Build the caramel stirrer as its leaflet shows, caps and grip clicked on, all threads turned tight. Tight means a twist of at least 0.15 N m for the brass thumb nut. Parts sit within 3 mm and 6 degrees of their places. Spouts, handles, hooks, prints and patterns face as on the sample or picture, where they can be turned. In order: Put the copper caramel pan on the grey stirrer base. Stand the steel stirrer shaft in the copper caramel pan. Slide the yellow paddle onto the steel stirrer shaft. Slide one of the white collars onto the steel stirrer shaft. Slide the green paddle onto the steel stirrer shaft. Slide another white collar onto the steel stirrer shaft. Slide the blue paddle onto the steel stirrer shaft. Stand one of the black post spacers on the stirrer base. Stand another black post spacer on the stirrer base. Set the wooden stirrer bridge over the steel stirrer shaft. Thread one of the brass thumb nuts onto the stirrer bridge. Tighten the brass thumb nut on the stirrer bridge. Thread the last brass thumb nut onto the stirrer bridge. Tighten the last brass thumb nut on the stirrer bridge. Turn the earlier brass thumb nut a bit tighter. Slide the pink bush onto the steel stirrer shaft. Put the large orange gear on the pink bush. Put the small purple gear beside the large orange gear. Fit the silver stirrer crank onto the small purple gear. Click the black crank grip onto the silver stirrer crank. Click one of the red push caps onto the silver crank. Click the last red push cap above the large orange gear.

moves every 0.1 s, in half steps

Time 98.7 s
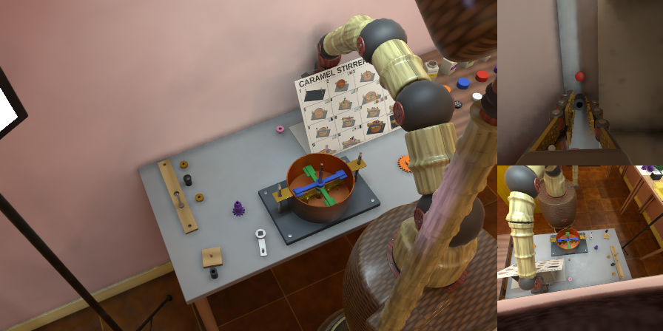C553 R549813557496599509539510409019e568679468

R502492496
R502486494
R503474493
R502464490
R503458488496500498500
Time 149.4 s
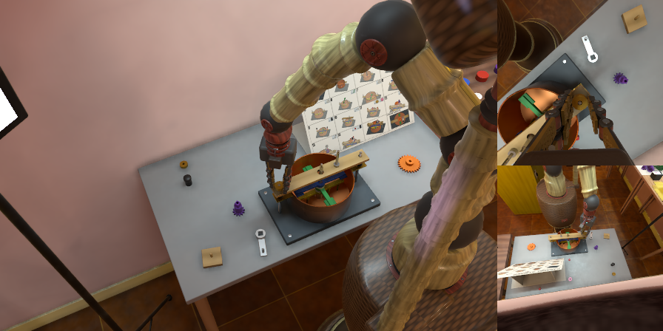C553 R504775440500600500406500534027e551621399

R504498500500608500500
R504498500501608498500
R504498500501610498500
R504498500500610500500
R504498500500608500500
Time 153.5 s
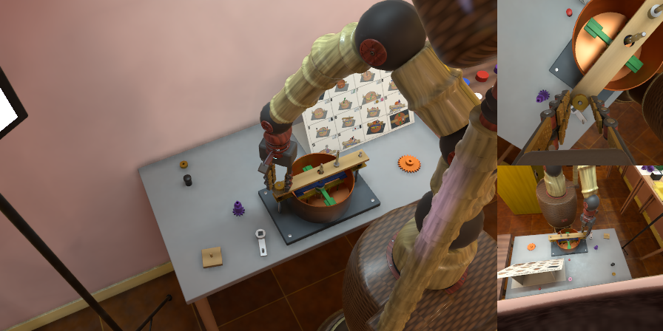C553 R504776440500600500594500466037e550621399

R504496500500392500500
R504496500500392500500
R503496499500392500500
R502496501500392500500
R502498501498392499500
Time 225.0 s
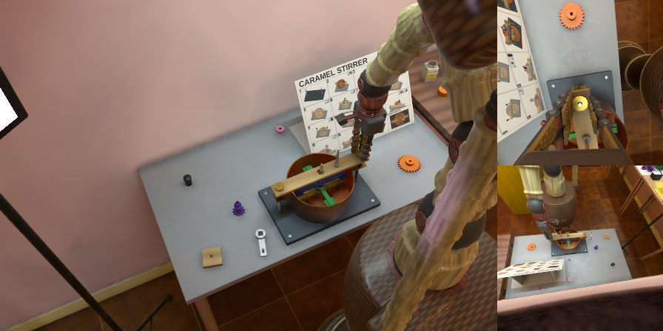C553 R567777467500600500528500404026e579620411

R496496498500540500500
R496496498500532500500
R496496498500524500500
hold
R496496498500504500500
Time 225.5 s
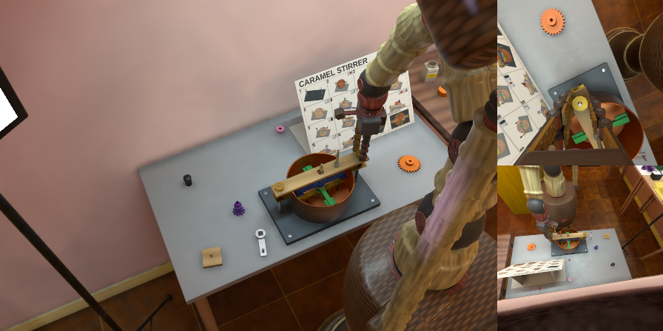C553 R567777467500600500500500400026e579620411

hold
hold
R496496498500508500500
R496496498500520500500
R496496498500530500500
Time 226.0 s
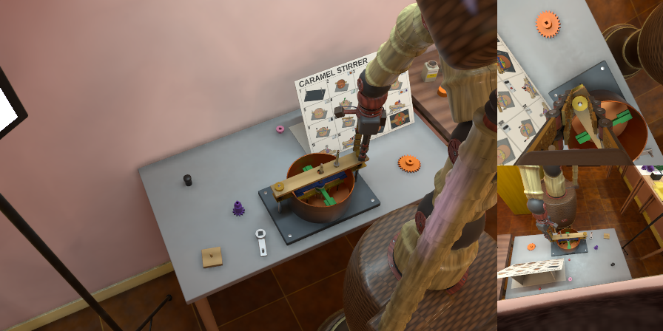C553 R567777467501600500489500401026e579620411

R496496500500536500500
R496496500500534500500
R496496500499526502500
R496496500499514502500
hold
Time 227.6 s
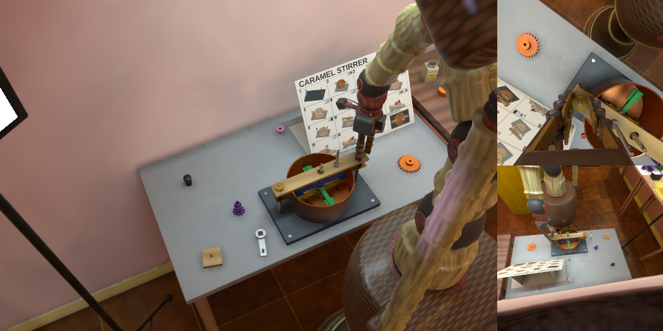C553 R567777467501600500450500413026e578620411

hold
R501496498
hold
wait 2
R501496498500500500513
hold
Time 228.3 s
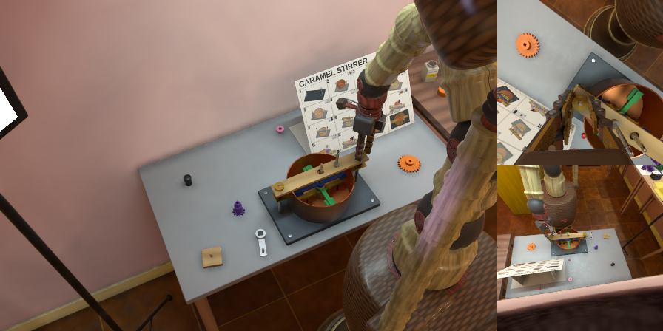C553 R567777467501600500450500413026e579620411

hold
hold
R502498496
hold
hold
hold
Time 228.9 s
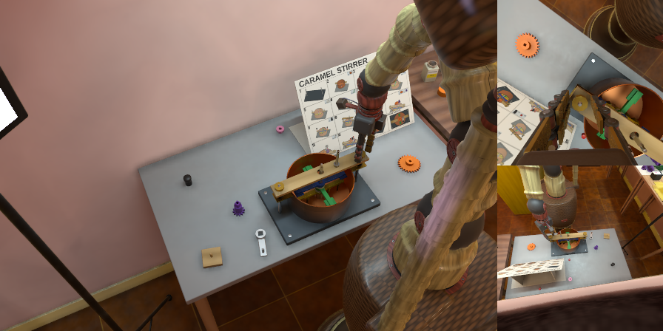C553 R567777466501600500450500413039e579620411

R496482498502502501500
R492462499502498501500
R481436492500486500500
R469418485499470502507
R454416479499452502500
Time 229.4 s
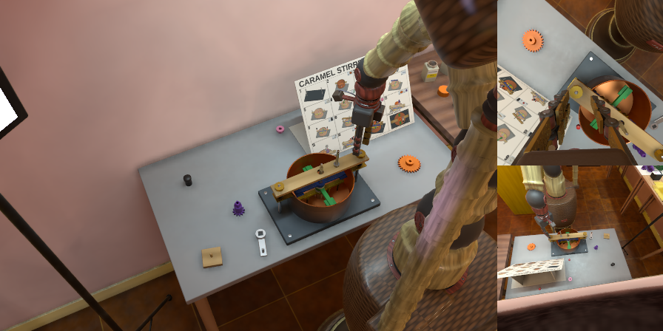C553 R563765465500600500460501408039e579614401

R441428469500440500500
R431452468498430499500
R426476465497424501500
R424496465497420501500
R424508465499420502500
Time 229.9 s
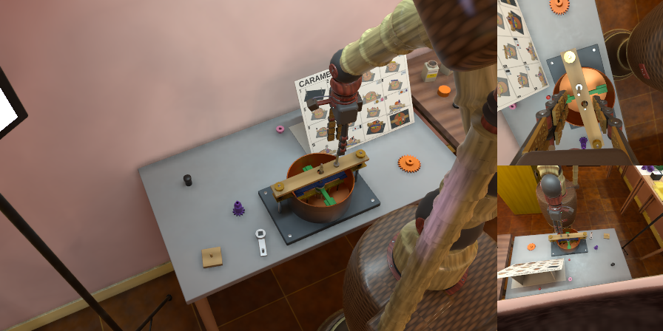C553 R547754458501600500516500401046e576610391

R425516463499420502500
R423522462499420502500
R423524462497420501500
R425526463497420501500
R425526463498420504500
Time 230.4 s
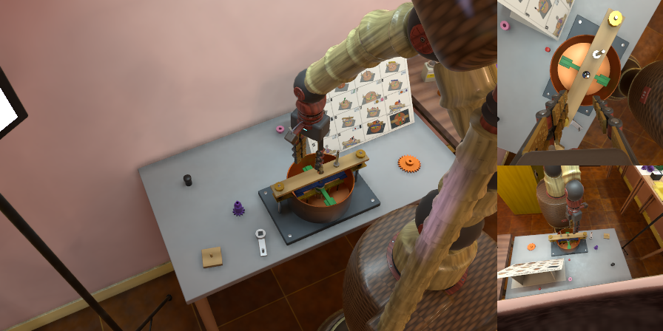C553 R525760448502600501579499438046e566613393

R425526463498420504500
R429526467498426504500
R440530471499434502500
R461526480499454502500
R479520487499476502500
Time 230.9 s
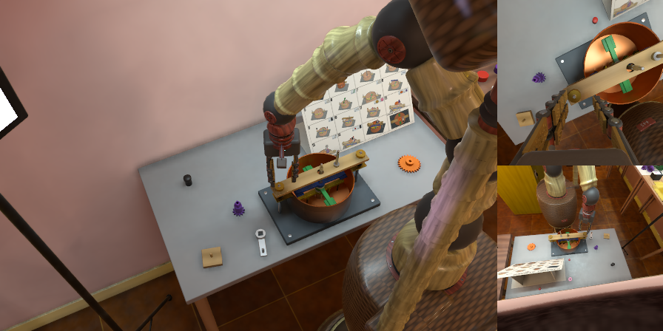C553 R507768440501600501600499500046e555618395

R493510495498490504500
hold
hold
R503498499500500500500
hold
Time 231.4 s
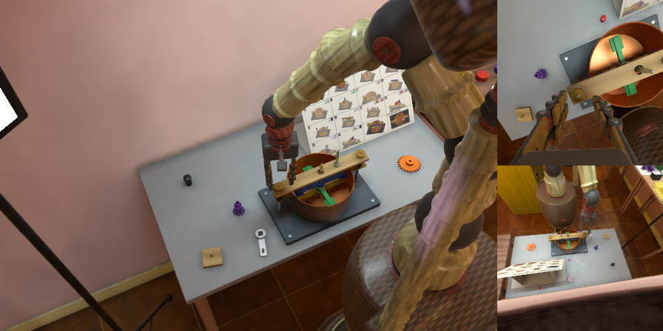C553 R505770439500600500600500507046e554618396

hold
hold
hold
R504496500
hold
R504496502
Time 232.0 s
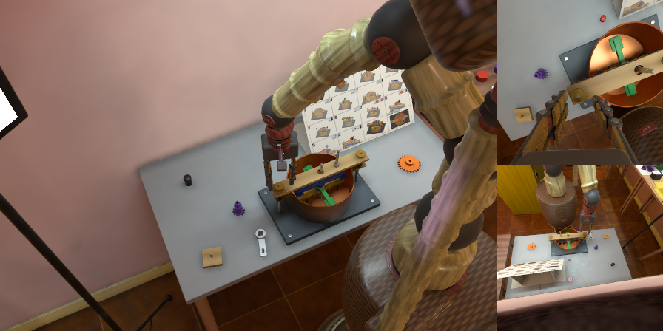C553 R505770439500600500600500507046e554618396

hold
hold
hold
R502504501500500500494
R499512502
R497520501
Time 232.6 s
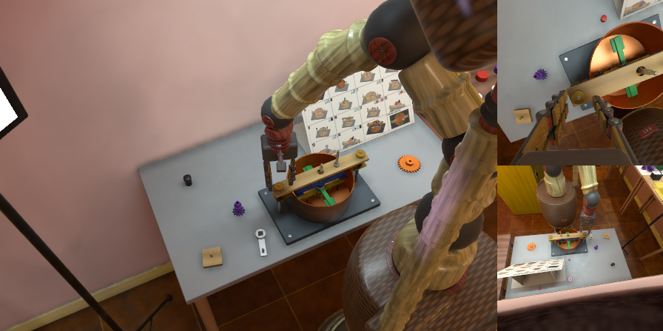C553 R504772439500600500600500507046e553619397

R497524501
R499520502
R502510501
hold
hold
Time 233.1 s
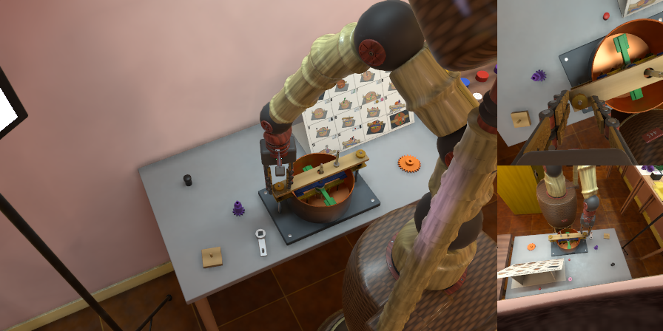C553 R504776440500600500600500507040e550622399

hold
R503498499500500500460
hold
hold
hold
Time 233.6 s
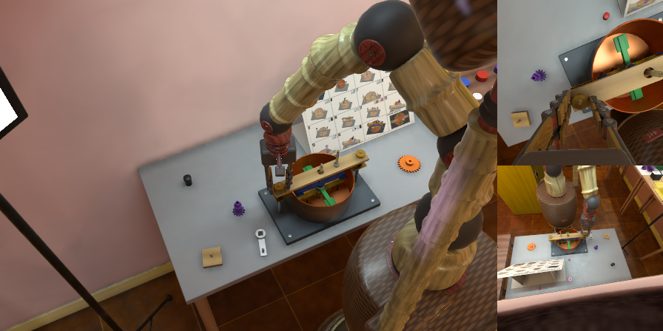C553 R504776440500600500600500507035e550622399

hold
hold
hold
hold
hold
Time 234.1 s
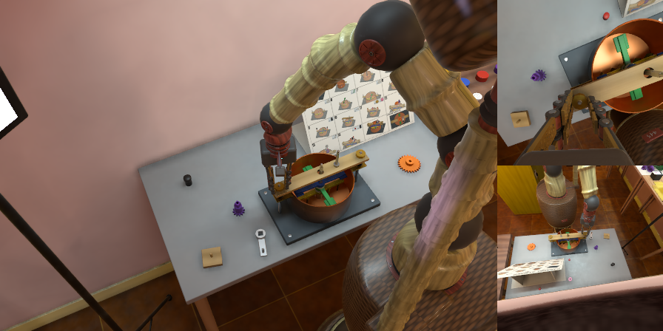C553 R504776439500600500600500507026e550622399

hold
hold
hold
R502496501502510501500
R502496501502522501500
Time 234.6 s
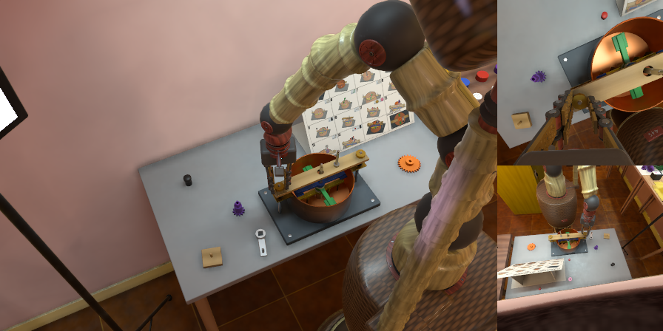C553 R504776439500600500600500504026e550622399

R502496501500532500500
R502496501499538502500
R502496501500542500500
R502496501502542501500
R502496501502536501500
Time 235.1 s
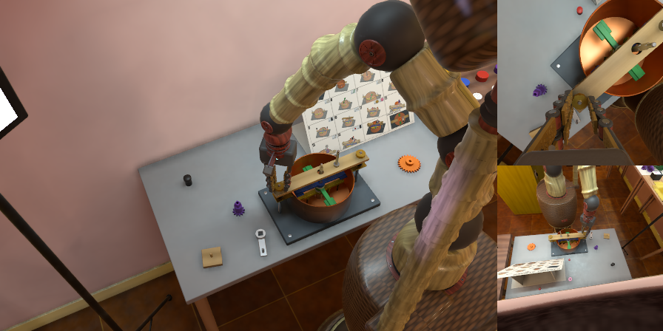C553 R504776439500600500595500468026e550622399

R502496501502528501500
R502496501500516500500
hold
hold
R502496501500512500500
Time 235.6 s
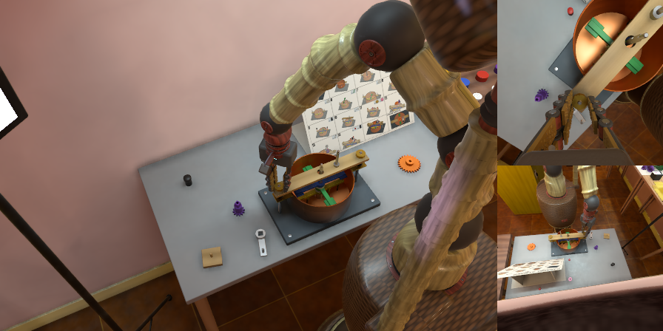C553 R504776439500600500591500458026e550622399

R502496501500524500500
R502496501502528501500
R502496501502526501500
R502496501500518500500
hold
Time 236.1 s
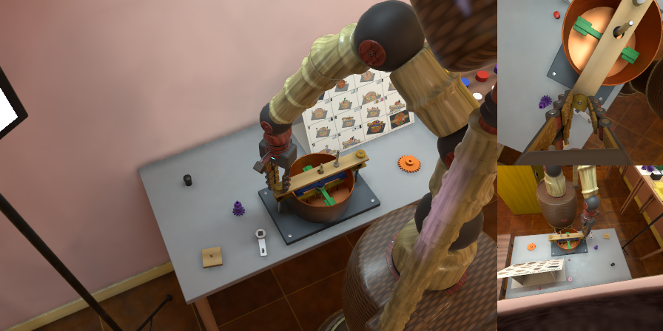C553 R504776439501600500582500442026e550622399

hold
R502496501499502502513
hold
R502496501502502501500
hold
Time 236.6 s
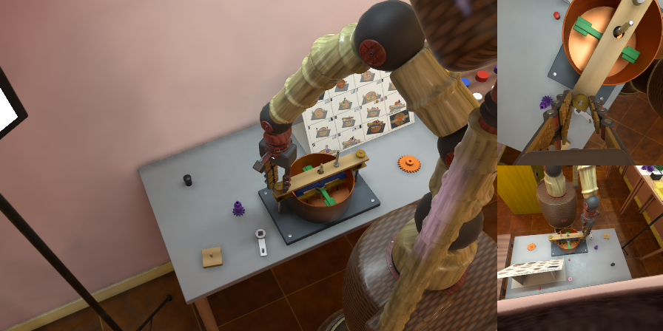C553 R503776440500600501581500441034e550622399

hold
hold
hold
hold
R503484503
R502472512500496500511
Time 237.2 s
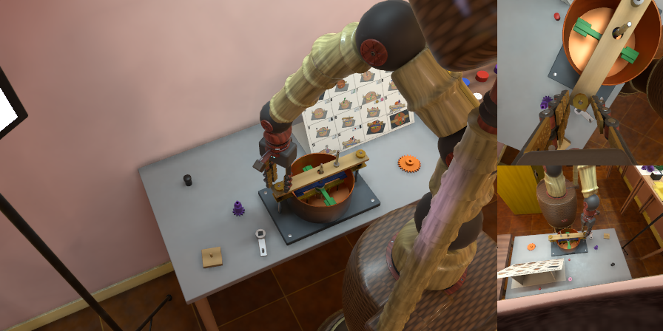C553 R503774440500600501581500442039e551621399

R499468540500482500500
R497476570498470499500
R494492595498462499500
R491506607500458500500
R493520607502458501500
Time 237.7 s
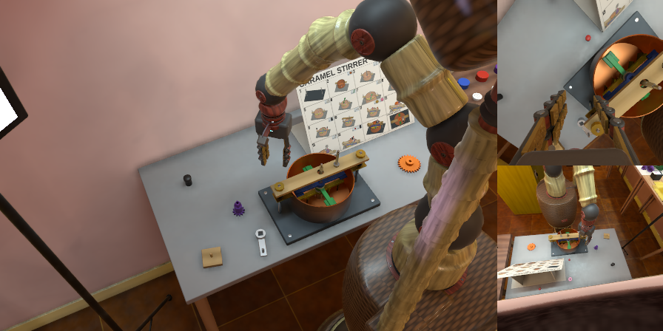C553 R502772460500600499594499466050e549624409

R496528604502460501500
R499538599502462501500
R499542599502462501500
R499546599502462501500
R498546601504464502500
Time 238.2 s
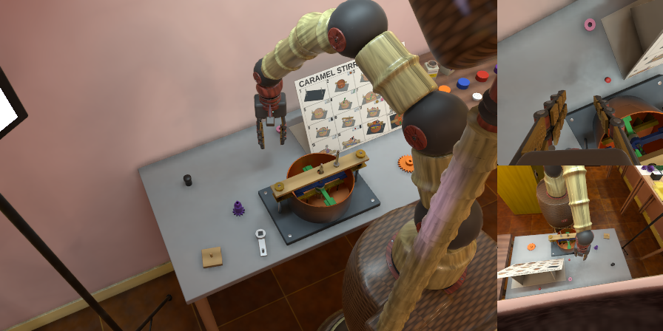C553 R500782488501600499600499502050e544639428

R500546601504464502500
R498544601502462501500
R501546598502464501500
R506548595504468502500
R523546587504476502500
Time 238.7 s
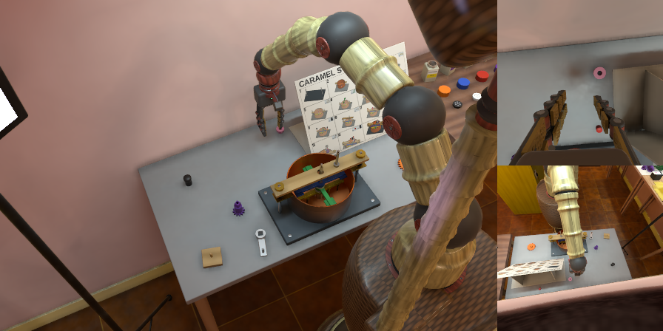C553 R500796515501600499594500534050e541658446

R540542577502486501500
R541532553502494501500
R532520533
R516508513
R504500500502500501500
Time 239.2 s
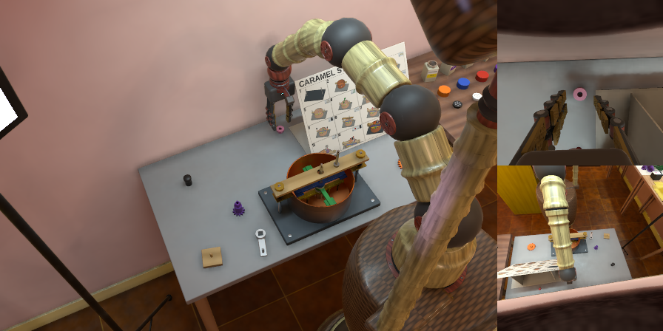C553 R509804529500600500591500540050e545668455

hold
hold
hold
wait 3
R500496496
hold
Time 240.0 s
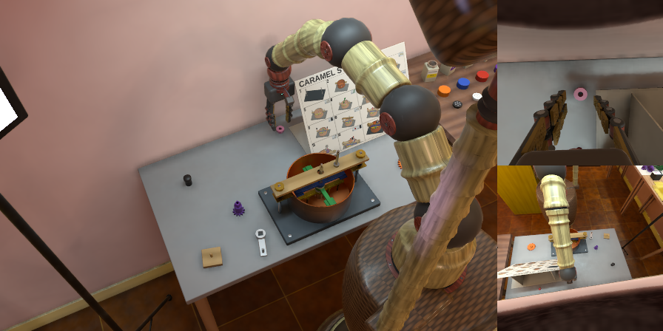C553 R508804528500600500591500540050e545668454

hold
hold
R502506501500500500490
R501518503
R501530503
R501530503
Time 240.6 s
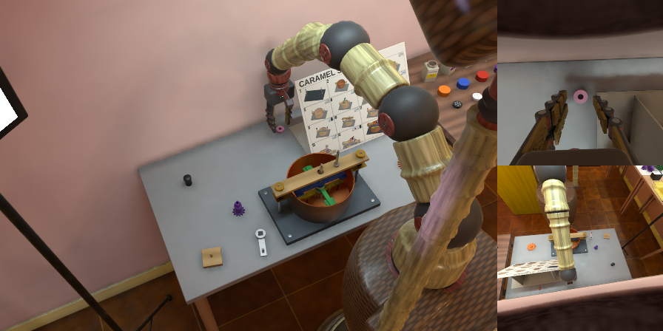C553 R508808529500600500591500540044e544671456

R503524499
R503512499
hold
R501498498
R501496498500500500483
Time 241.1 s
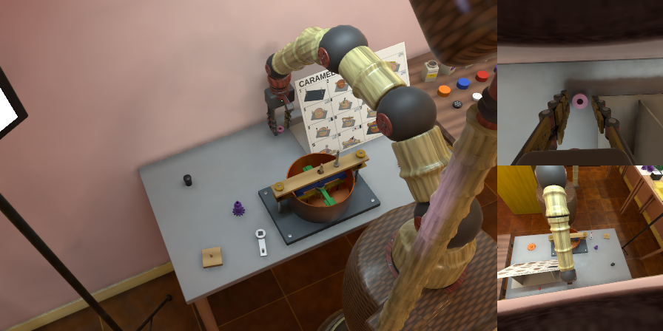C553 R508812529500600500591500540040e544674457

hold
hold
hold
hold
hold
hold
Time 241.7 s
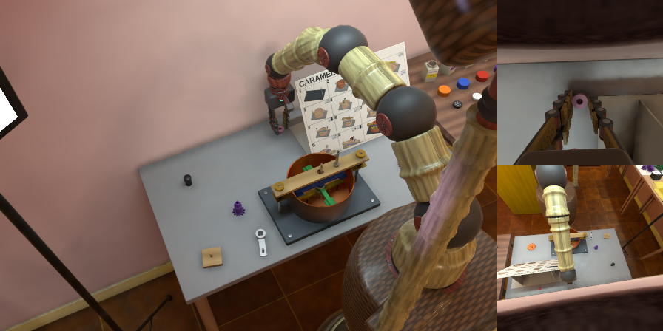C553 R508812529500600500591500540027e544674457

hold
hold
R501496498502500501494
hold
R502496496500500500500
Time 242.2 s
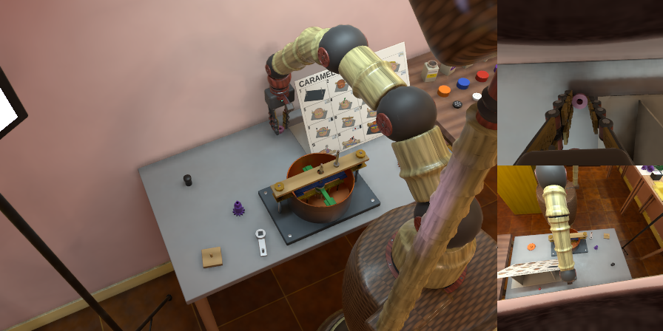C553 R508812529500600500591500540027e544674457

hold
hold
hold
hold
R497480492
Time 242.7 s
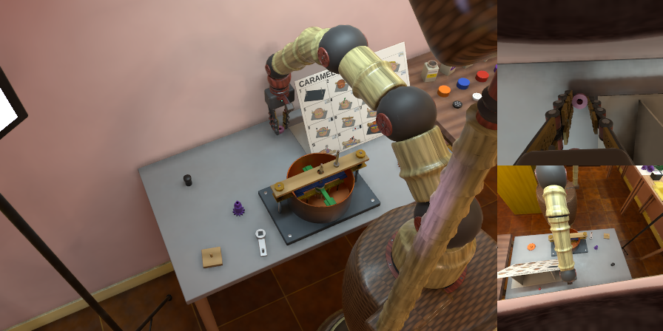C553 R508812529500600500591500540026e544674457

R491462485
R474444463
R463436442500496500500
R476434426500484500500
R499438418498472499500
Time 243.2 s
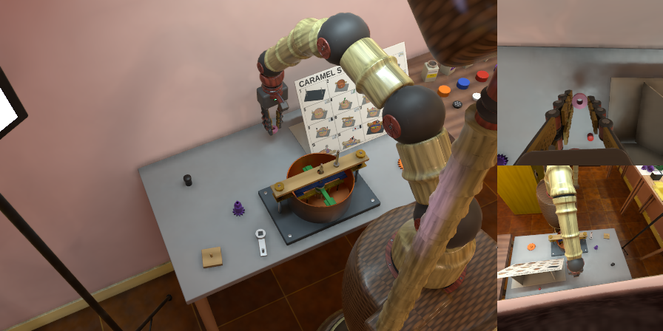C553 R502797515500600501588500548026e542660447

R524440415498462499500
R540440413498454499500
R546440413498450499500
R547440411496450498500
R546440413496450498500
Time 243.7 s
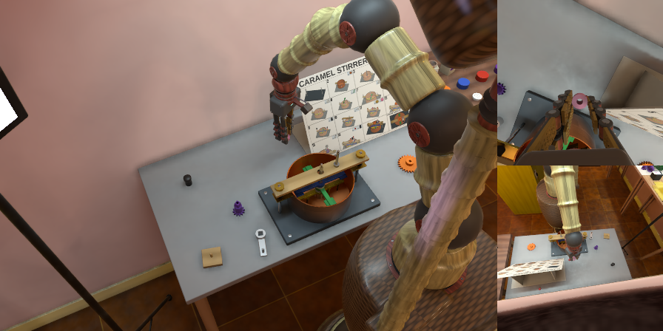C553 R511783494500600501563499577026e549638431

R546442413498450499500
R546440413498450499500
R547440411496450498500
R544440412498448499500
R544442412498448499500
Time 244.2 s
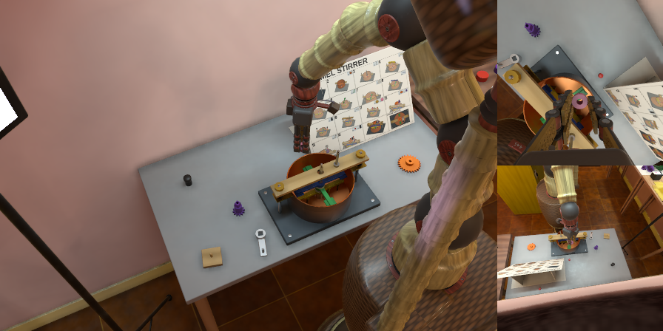C553 R524767468499600501517499599026e561621410

R546450413498450499500
R545464417496454498500
R534486438496464498500
R521504465498478499500
R510508487498490499500
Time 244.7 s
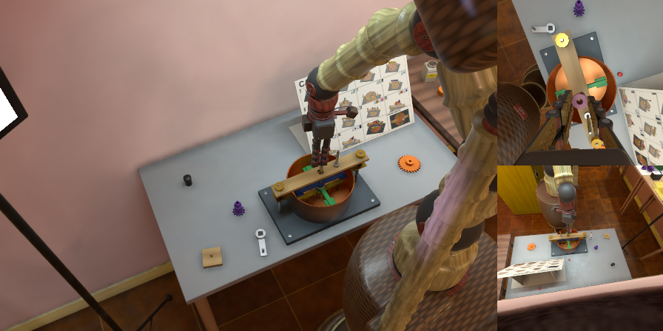C553 R532762452500600500485500599026e570614395

R503502497
hold
hold
hold
hold
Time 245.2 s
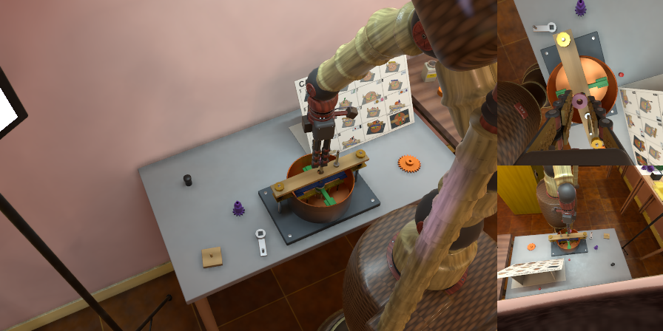C553 R532762452500600500485500599026e570614395

hold
hold
hold
hold
R504498502
hold
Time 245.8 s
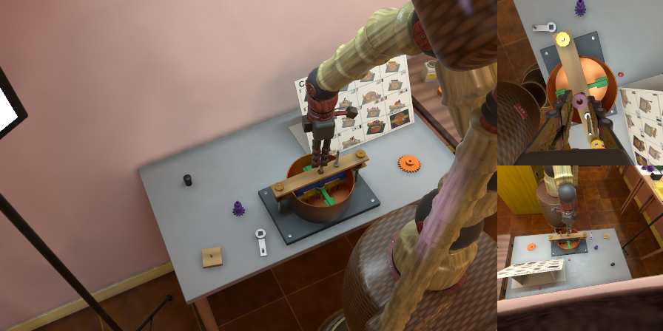C553 R532762452500600500485500599026e570614395

hold
R503496499
hold
hold
R504498500
R508500501
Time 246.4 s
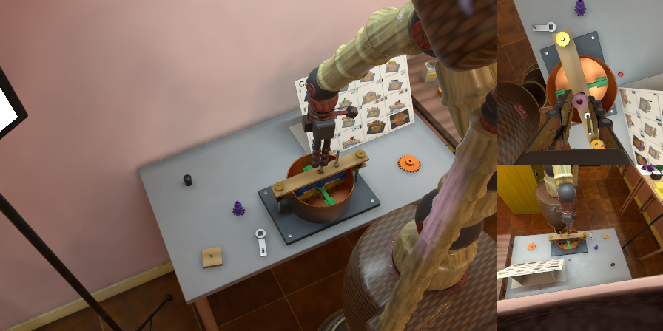C553 R532762452500600500485500599026e570614395

R510500502
R512500503
R512500503
R512500503
R510502502501500498500
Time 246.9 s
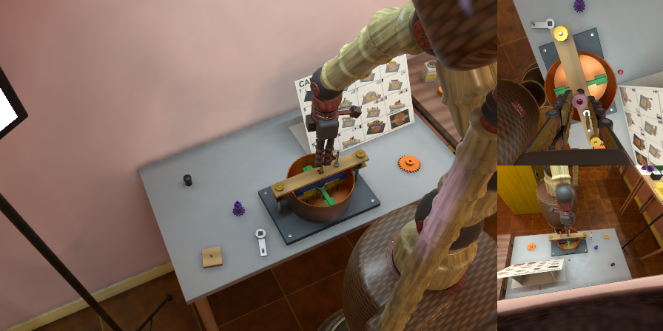C553 R535763453500600500485500599026e570614396

R508504501
R506506500
R504506500
R503508499
R503508499
